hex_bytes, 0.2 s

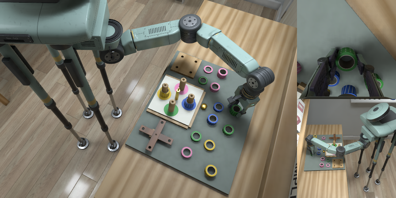R 397 916 447, 0 100 0, 32 0 -95, 43. Base. Camera 1819, 0 88 48, 100 0 0

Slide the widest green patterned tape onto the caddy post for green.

7EE7FA75B800800800AC1800800800
